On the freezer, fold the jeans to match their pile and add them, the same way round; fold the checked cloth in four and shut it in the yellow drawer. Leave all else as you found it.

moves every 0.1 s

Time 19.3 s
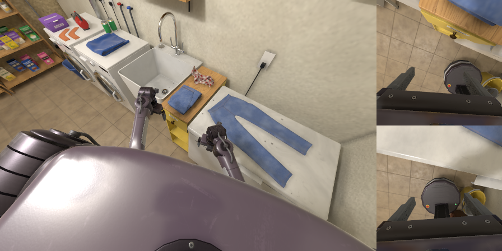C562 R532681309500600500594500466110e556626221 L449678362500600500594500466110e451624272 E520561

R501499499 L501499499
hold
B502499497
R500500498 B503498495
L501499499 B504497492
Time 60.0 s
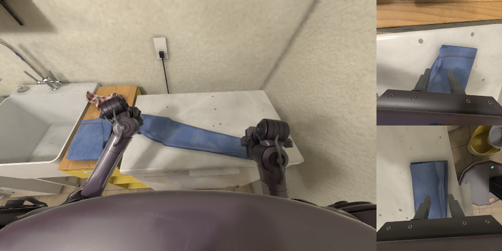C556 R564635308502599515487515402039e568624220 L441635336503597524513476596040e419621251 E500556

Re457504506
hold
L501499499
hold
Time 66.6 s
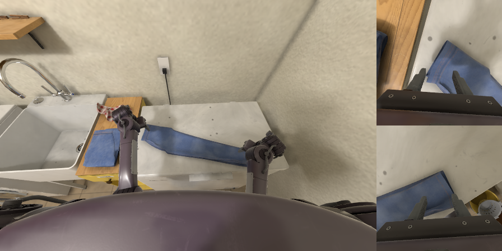C556 R579668314492598520585518451055e546625225 L433668351511598517595484525060e451625255 E500556

R507507502500481499500e501502516 L500506507500518500500
R507507502500482499500e503502515 L502506506501518500500
R506507500500482500500e503502514 L503507505501518500500
R504507499500483500500e502502511 L503507504500517500500
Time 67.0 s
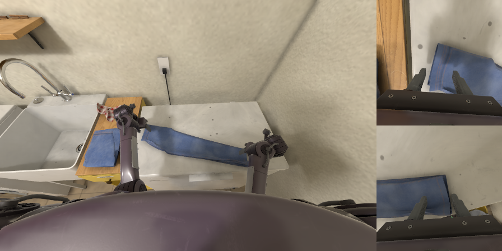C556 R582671315487598517596517477055e546626231 L434671353516598513599484498060e453623259 E500556

R502505499500487500500e500501508 L503505502500513500500
R500503499500492500500e499500505 L503503501500508500500
R500501499500496500500 L502501500500504500500
hold
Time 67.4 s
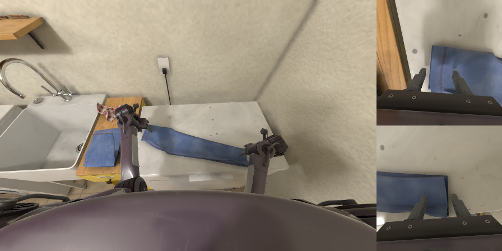C556 R582673315485598516598517487055e546626233 L435673354517598511598484487060e453623262 E500556

hold
hold
Re505501502
Re510502503
Re513502504
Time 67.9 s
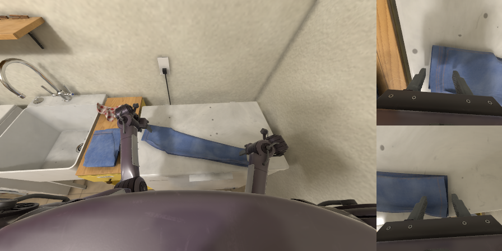C556 R582672315485598516598517487055e548626233 L435673354517598511598484487060e453623262 E500556

Re514502504
R500500499e515502505
Re515501505 L500500499
R498504500 L503504500
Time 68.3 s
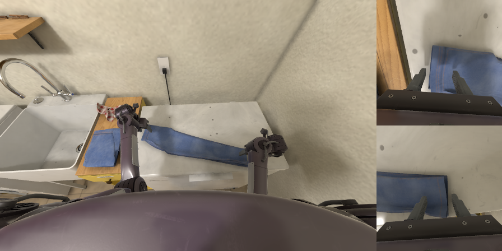C556 R582673315485598516598517487055e554627234 L435673354517598511598484487060e453623262 E500556

R497509501 L506509501
R497511501 L505511501
R499510500 L502510500
R499507499 L500507499
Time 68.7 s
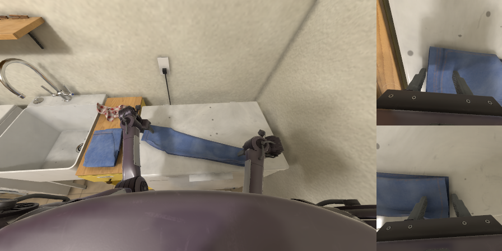C556 R581677315485598516598517487055e548626237 L437677355517598511598484487060e454622262 E500556

R499505499 L500505499
R500503499 L500503499
R500502499 L500502499
hold
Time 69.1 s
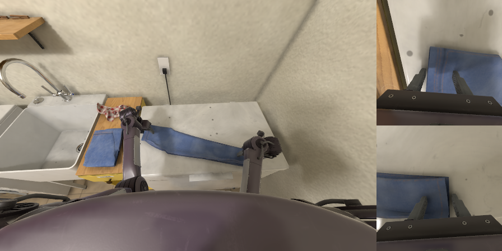C556 R581679316485598516598517487055e546626239 L437678355517598512598484487060e454622262 E500556

L500502499500500500500
R500502499500500500500
hold
R500502499500500500500 L500502499500500500500
R500502499499500496500 L499502499500500503500
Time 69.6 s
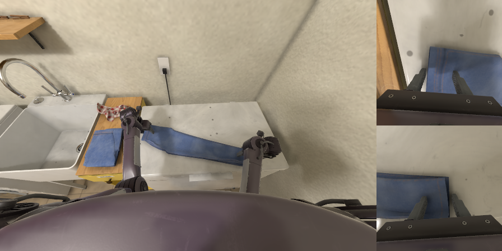C556 R581679316486598516598516487055e546626239 L437679355516598512598485487060e454622262 E500556

R501502499499500492500 L499503499501500507500
R501502499500500494500
R500500499 L500501499501500502500
hold
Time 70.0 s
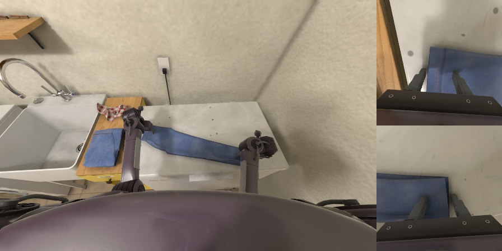C556 R581679316494599515599508487055e546626236 L437679355510599513599492487060e451623260 E500556

L500500499
hold
hold
Le497500500
hold
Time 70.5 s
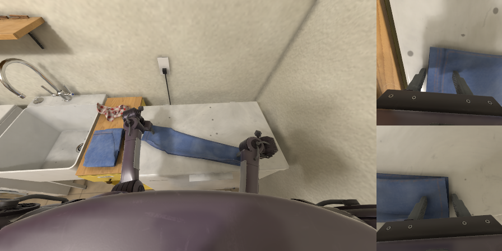C556 R581679315493599515599509487055e546626236 L437679355509599513599492487060e451624259 E500556

Le494500501
hold
Le494500502
hold
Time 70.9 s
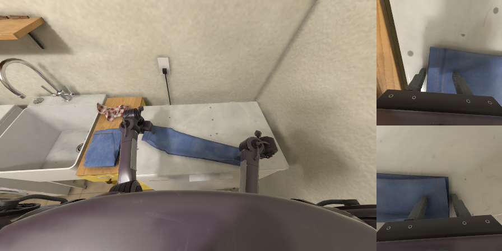C556 R581679316493599515599509487055e546626236 L437679355509599513599492487060e449624259 E500556

Re505501506
hold
Re504500510
R500500499500500500497e504500512 L500500499500500500497
